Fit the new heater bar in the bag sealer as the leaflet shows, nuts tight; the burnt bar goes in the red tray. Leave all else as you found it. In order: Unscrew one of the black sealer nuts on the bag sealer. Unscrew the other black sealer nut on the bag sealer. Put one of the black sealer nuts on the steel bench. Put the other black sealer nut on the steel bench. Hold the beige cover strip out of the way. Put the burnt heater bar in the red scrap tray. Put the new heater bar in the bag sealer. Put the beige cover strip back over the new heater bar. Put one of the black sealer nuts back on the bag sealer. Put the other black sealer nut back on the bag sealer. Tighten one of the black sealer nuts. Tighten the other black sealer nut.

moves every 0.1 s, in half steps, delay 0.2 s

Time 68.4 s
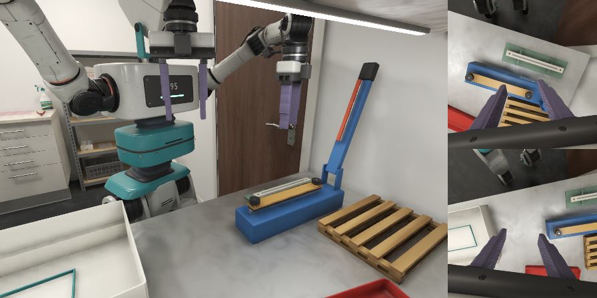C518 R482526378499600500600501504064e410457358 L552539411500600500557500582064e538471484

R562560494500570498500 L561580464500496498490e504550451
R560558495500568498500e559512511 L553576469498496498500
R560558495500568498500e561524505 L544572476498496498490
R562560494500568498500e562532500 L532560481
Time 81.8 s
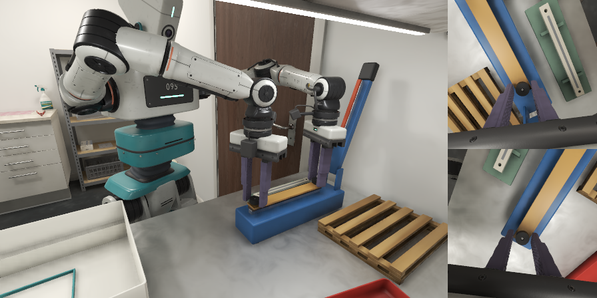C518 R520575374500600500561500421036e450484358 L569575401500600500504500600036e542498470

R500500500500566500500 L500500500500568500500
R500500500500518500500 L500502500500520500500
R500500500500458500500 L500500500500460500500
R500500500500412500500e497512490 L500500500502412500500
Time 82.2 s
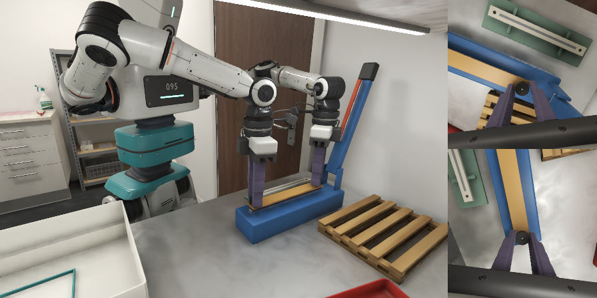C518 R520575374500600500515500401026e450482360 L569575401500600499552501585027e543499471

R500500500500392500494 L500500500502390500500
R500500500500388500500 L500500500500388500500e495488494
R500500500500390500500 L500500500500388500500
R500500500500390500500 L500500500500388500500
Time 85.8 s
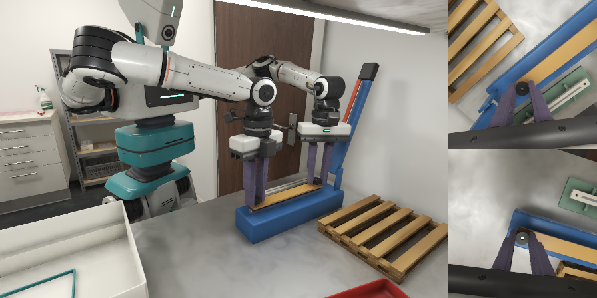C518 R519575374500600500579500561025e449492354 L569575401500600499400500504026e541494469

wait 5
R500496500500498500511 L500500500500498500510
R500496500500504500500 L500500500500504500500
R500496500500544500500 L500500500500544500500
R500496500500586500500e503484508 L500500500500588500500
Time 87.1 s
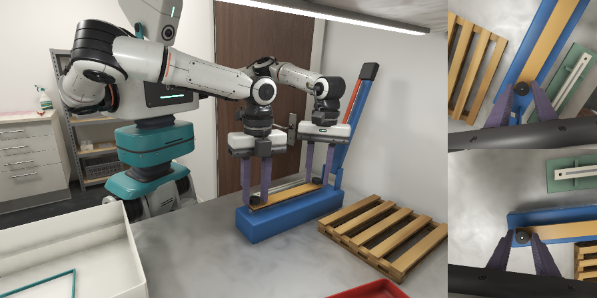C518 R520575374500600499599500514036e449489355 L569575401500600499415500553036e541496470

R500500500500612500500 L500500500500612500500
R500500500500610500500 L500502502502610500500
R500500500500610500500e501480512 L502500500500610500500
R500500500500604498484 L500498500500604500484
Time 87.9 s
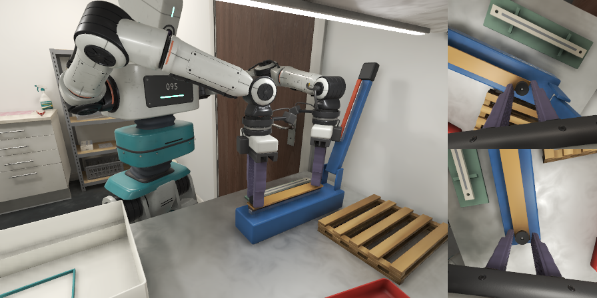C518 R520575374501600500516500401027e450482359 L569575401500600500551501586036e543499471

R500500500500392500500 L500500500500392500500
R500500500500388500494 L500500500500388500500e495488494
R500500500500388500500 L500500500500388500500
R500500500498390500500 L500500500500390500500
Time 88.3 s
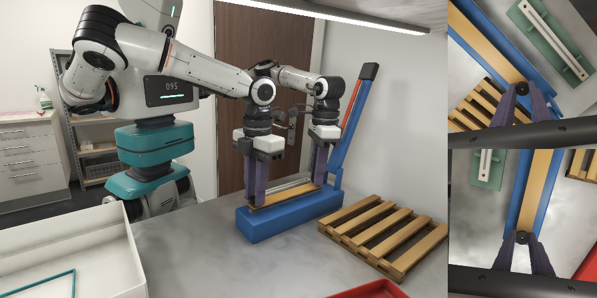C518 R520575374501600500563500423026e450484358 L569575401500600500501500600026e542498470

R500500500498390500500e499512494 L500500500500390500500
R500500500500388500500 L500500500500388500500
R500500500500388500500 L500500500500388500500
R500500500500396500510 L500500500500396500511e493488495
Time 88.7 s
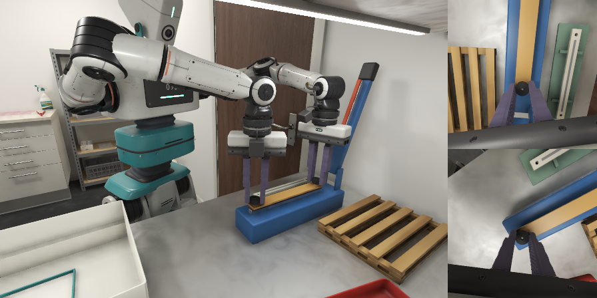C518 R520575374501600500600499495026e449489355 L569575401500600500427500568026e541496470

R500500500500434500500 L500500500500434500500
R500500500500482500500 L500500500500482500500
R500500500500540500500e503488506 L500500500500540500500
R500500500500586500500 L500500500500588500500
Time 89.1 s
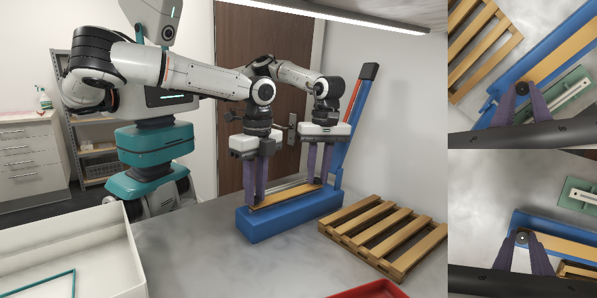C518 R519575374501600500579499561035e448492354 L569575401500600500400500504037e540494469

R500498502500608500500 L500500500500608500500
R500500500500612500500 L500500500500610500500
R500500500502612500500e505482510 L500500500500612500500
R500500498502612500500 L500500500500612500500
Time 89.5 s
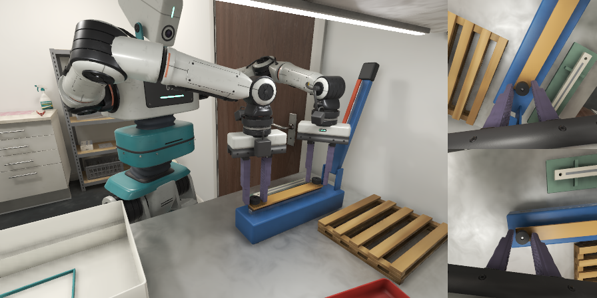C518 R519575374500600500599500513036e449489355 L569575401500600500416500554037e541495469

R500500500500610500500 L500500500500610500500
R500500502500610500500 L502500500500610500500
R500498500500612500500e503478514 L502500502500612500500e500502500
R500500500500604500484 L500500502500604500484
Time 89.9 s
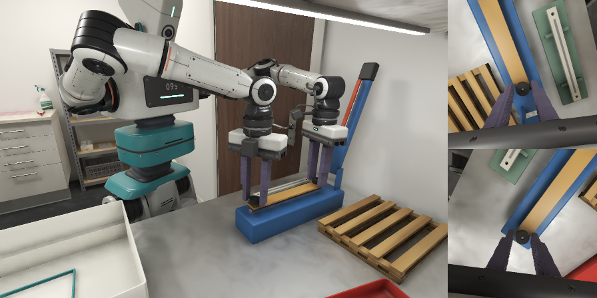C518 R519575374500600500576500435036e449486357 L569575401500600500483500599037e542497470

R500500500500566500500 L498500500500566500500
R500500500500518500500 L500502500500518500500
R500500498500460500500 L500500498500460500500
R500500500500412500500 L500500500502412500500
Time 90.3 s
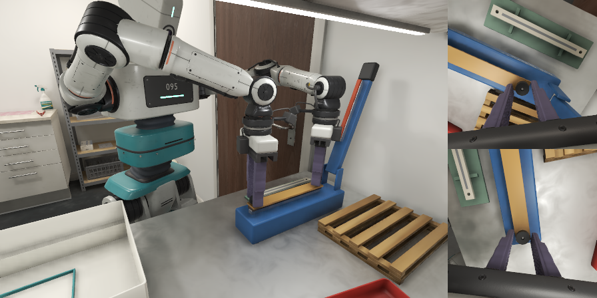C518 R519575375500600500516500401036e450482359 L569575401500600500551501586037e542498471

R500500500500392500500e497516488 L500500500502392500500
R500500500500388500500 L500500500500390500494
R500500500500388500500 L500500500500388500500
R500498500500390500500 L500500500500388500500
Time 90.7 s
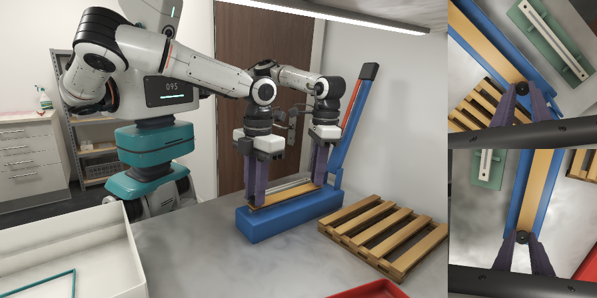C518 R519575374500600500571500430026e450486357 L569575401500600500491500600026e542497470

R500498500500390500500e497514492 L500500500500390500500
R500498500500388500500 L500500500500390500500e493486495
R500498500500388500500 L500500500500388500500
R500498500500396500510 L500500500500396500511
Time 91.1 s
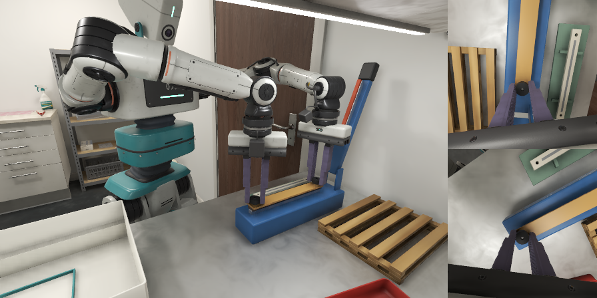C518 R519575374500600500600500495026e449489355 L569575401500600500427500568025e542496470

R500498500500434500500 L500500500500434500500
R500498500500482500500 L500500500500480500500
R500498500500540500500e500488504 L500500500500540500500
R500500500500588500500 L500500500500588500500
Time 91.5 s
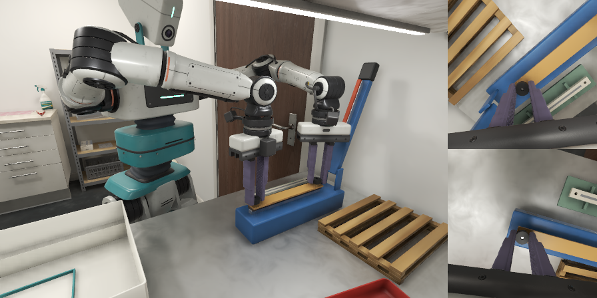C518 R520575374500600500579500561026e449492354 L569575401500600500400500505032e541494469

R500502502500608500500 L500500500500608500500
R500502500500610500500 L500500500500610500500
R500500500500610500500e501480510 L500500500500612500500
R500500500500612500500 L500500500502612500500
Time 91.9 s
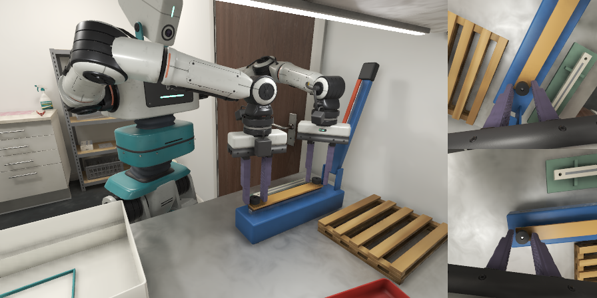C518 R520574374500600500600500503036e449489355 L569575401500600499422500562036e542496470

R500500500500612500500 L500500500500610500500
R500500500502612498500e501480510 L500500500500610500500e500502500
R500498500500612498500 L500500502500612500500
R500500500500604500484 L500498500500604500484
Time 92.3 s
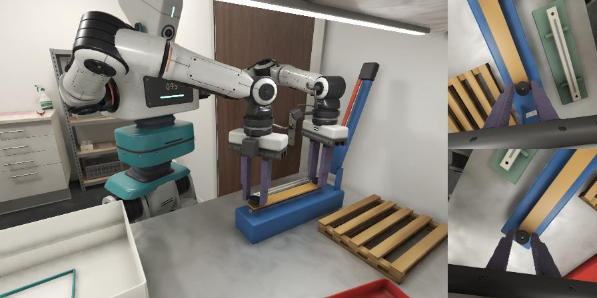C518 R519575374500600500576500435036e450486357 L569575401500600500483500599036e542498470

R500500500500566500500 L500500500500566500500
R500500500500518500500 L500502500500518500500
R500500500500458500500 L500500500500460500500
R500500500500412500500 L500500500500414500500
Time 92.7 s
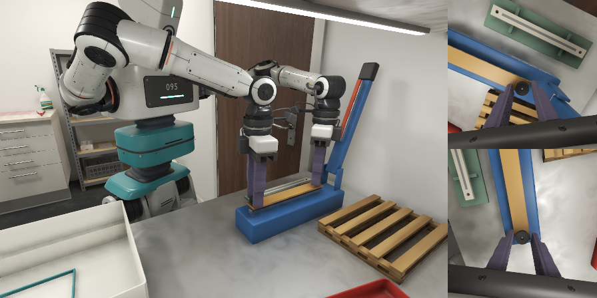C518 R520574374500600500516500401036e450482359 L569575401500600500551500586036e542498471

R500500500500392500500e495514488 L500500498500392500500
R500500500500390500500 L500500500500390500500
R500500500500388500500 L500500500500390500500
R500500500500388500500 L500500500500388500494e495486492
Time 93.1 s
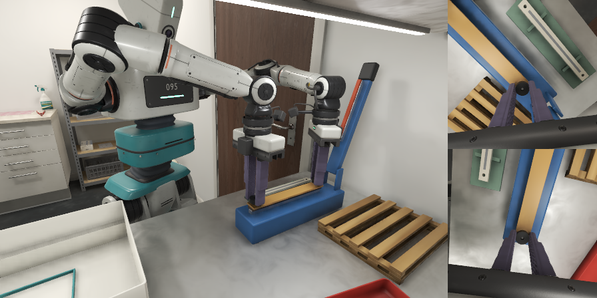C518 R520574374500600500564500423026e450485357 L569575401500600500501500600026e542498470

R500500500500390500500 L500500500500388500500
R500500500500390500500 L500500500500388500500
R500500500498388500500e500510496 L500500500500390500500
R500500500498396500500 L500500500500398500500
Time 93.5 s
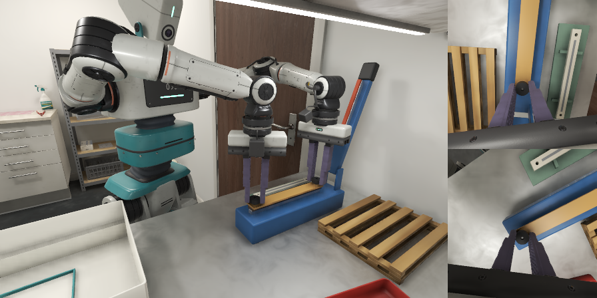C518 R519574374500600500600500506026e449490354 L569575401500600500420500559026e541495470

R500500500500436500500 L500500500500434500500
R500500500500476500500
hold
hold
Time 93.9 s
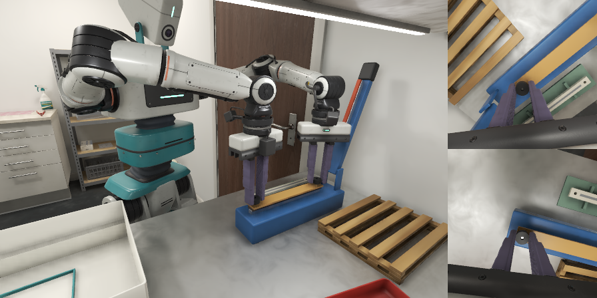C518 R519574374500600500579500561026e449492354 L569575401500600500400500504026e541494469

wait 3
R500502500
hold
hold
R500504500500498500510 L500500500500498500510
R500506500500504500500 L500500500500504500500
R500506500500544500500 L500500500500544500500
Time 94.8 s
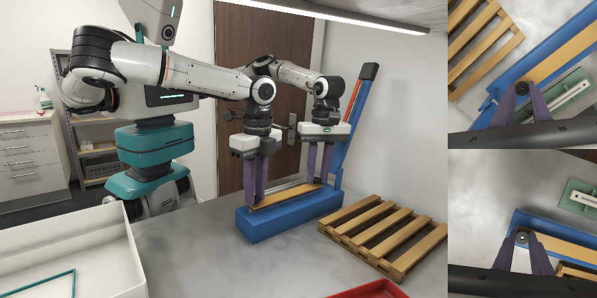C518 R519574374500600500579500562026e449492354 L569575401500600500400500504026e541494469

R500506500500588500500 L500500500500586500500
R500506500500608500500e505484510 L500500500500606500500
R502500500502612500500 L500500500500612500500
R500498498500612500500 L500500500500612500500e502506498
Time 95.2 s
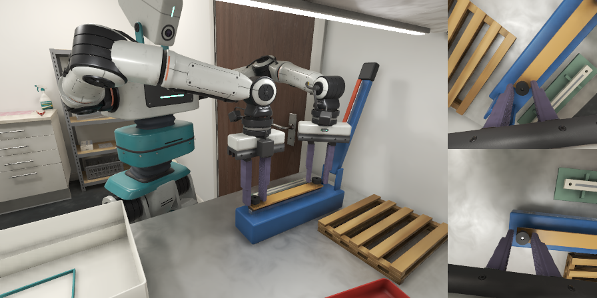C518 R519575374500600500594500534036e449491354 L569575401500600500406500535036e541495470

R500500500500612500500 L500500500500610500500
R500498502500610498500 L500500500500610500500
R500498500500610498500e503478512 L500502500500612500500
R500500500502612500500 L502500500500612500500
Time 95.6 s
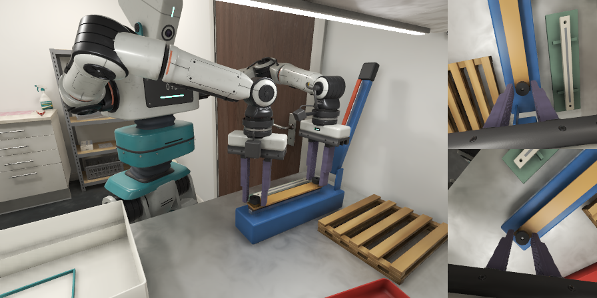C518 R519575374500600500588500452036e450487356 L569575401500600499463501593036e542496470

R502500500502604500484 L500500500500604500484
R500500500500566500500 L500500500500566498500
R500500500498518500500 L500500500500518498500
R500500500500460500500 L500498500502460500500
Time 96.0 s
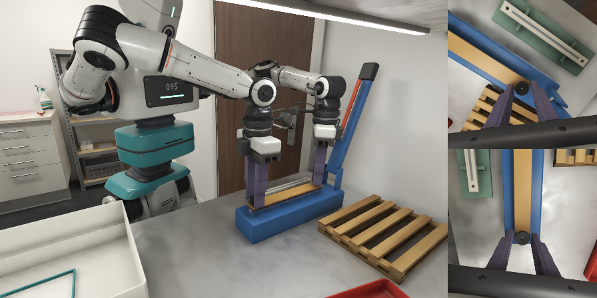C518 R520575374500600500519500402036e450483359 L569575401499600499548501588034e543499471

R500500500500412500500e497512492 L500498500500412500500e495486492
R500500498500392500500 L500498500500392500500
R500498500500390500500 L500498500500388500500
R500500500500390500500 L500498500500388500500
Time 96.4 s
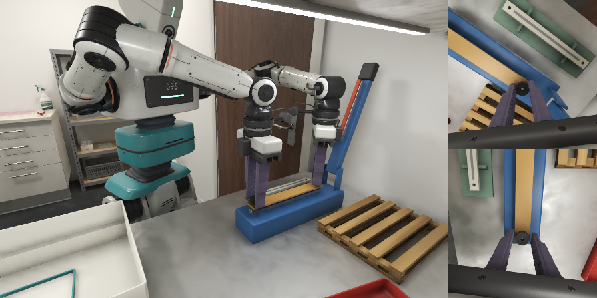C518 R520575374500600500546500411036e450484358 L569575401500600500522500598026e542498470

R500500500500388500500e499514492 L500498500500390500500
R500500500500388500500 L500498500500390500500
R500500500500390500500 L500498500500388500500
R500500500498390500500 L500498500500388500500
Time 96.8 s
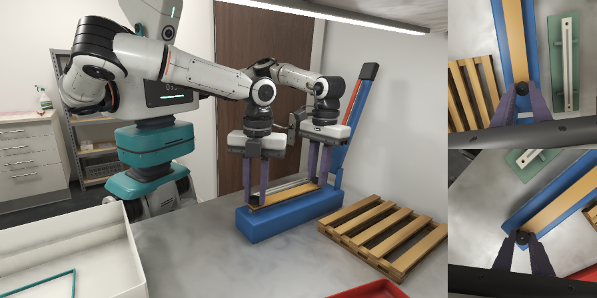C518 R520575374500600500597500475026e449488356 L569575401500600500442500582026e542496470

R500500500498396500510 L500498500500396500511
R500500500500432500500 L500498500500434500500
R502500500500480500500 L500498500500482500500
R502500500500540500500e503488506 L500498500500540500500
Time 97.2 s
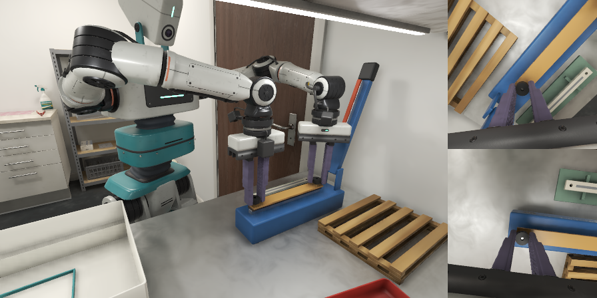C518 R519575374500600500581500559026e449493354 L569575401500600500400500507026e541494469

R500500500500588500500 L500498500500586500500
R500500500500608500500 L500502500500608500500e502506498
R500500500500612500500 L500502500500612500500
R500500498500612500500e501482508 L500500500500612500500
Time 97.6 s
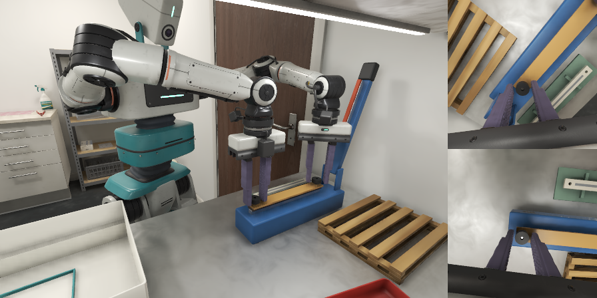C518 R520575374500600500594500534036e449491354 L569574401500600500406500535037e541495470

R500500500502612500500 L500500502500612500500
R500500500500612500500 L500500500502610500500
R500500500500610500500e501478512 L500502500502610500500
R500500502500610498500 L500500500500612500500
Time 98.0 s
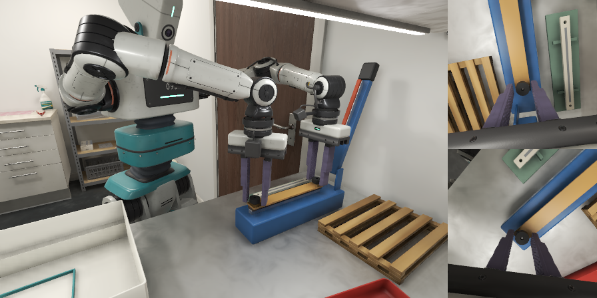C518 R520575374500600500582500443036e450487357 L569574401500600500473500596037e542497470

R500498500500604498484 L500500502500604500484
R500500500500566500500 L500500500500566500500
R500500500500518500500 L500500498500518500500
R500500500500460500500 L500500500500460500500
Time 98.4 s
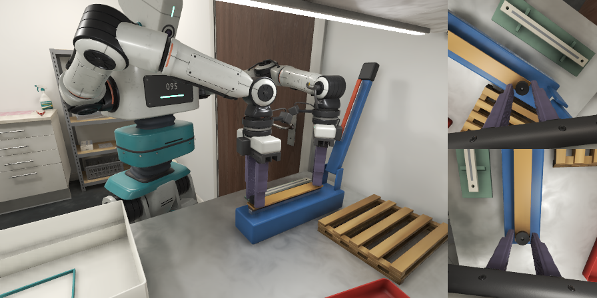C518 R520575374500600500525500403036e450483359 L569574401500600500543500590037e542499471

R500500500500412500500 L500500500500412500500e496488498
R500500500500392500500 L500500500500392500494
R500500500500390500500e497516490 L500500500500388500500
R500500500500390500500 L500500500500388500500
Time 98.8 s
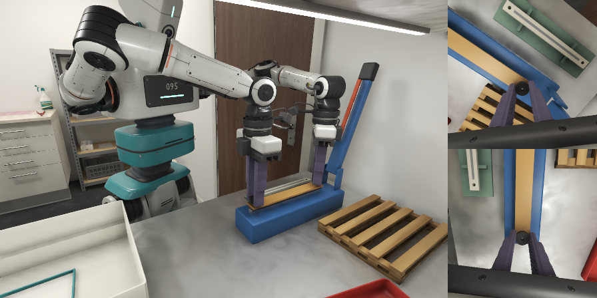C518 R520575374500600500555499417026e450486357 L569575401500600500511500599026e542497470

R500500500500388500500 L500500500500390500500
R500500500500388500500 L500500500500390500500
R500500500498388500500e499514494 L500500500500388500500
R500500500498388500500 L500500500500388500500
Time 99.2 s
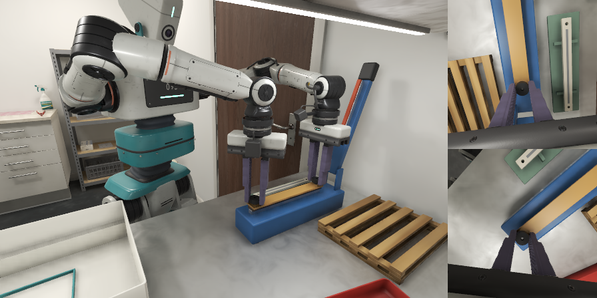C518 R520575374500600500599500485026e449490355 L569575401500600500434500575026e541496470

R500500500500396500510 L500500500500396500510
R500500500500434500500 L500500500500434500500e495490492
R500500500500482500500 L500500500500482500500
R500500500500540500500e503488506 L500500500500540500500
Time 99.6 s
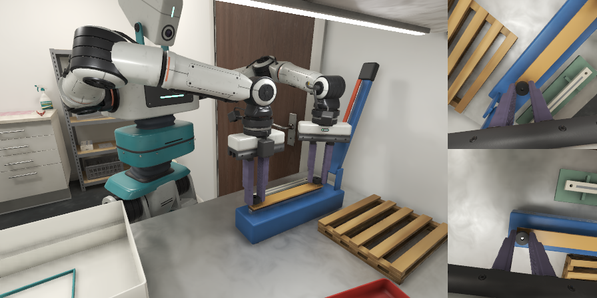C518 R519575374500600500584500554026e449492354 L569575401500600500401500514026e541495469

R500500500500588500500 L500500500500586500500
R502500500500608500500 L500500500500608500500
R500500500500610500500 L500500500500612500500
R500500498500612500500e501482508 L500500500500612500500
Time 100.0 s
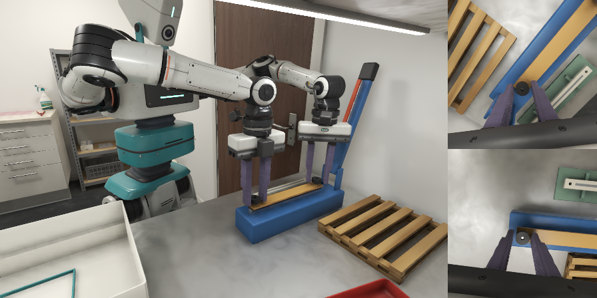C518 R519575374500600500594500533036e449491354 L569574401500600500406500535036e541494469

R500500500502612500500 L500500500500612500500
R500500500500612498500 L500500500500610500500
R500500500500610500500e503480512 L502500500500610500500
R500500502500610500500 L500500500502612500500
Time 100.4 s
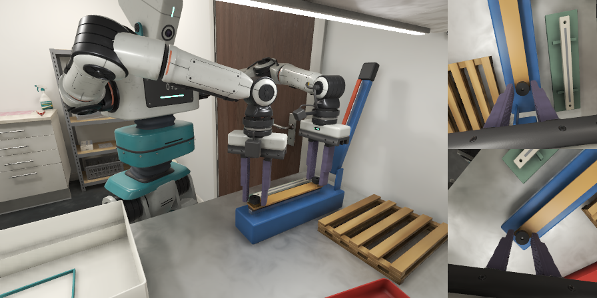C518 R520575374500600500588500452036e449488356 L569574401500600499464501593036e542497470

R500498500500604500484 L500502502502604500484e498502500
R500500500500566500500 L500500500500566500500
R500500500500518500500 L500498500500518500500
R500500500500460500500 L500500498500460500500
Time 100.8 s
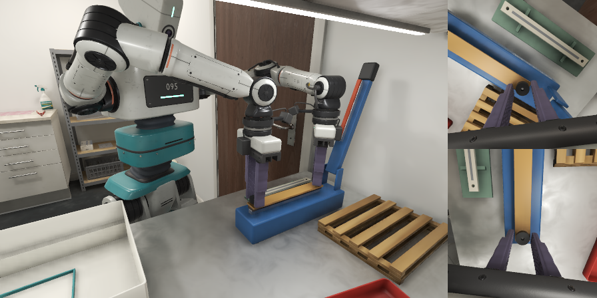C518 R520575374500600500526500403036e450484359 L569575401500600500543500590036e542498470

R500500500500412500500 L500500500500412500500
R500500500500392500500e495514490 L500500500500392500500
R500500500500390500500 L500500500500390500500
R500500500500388500500 L500500500500388500500
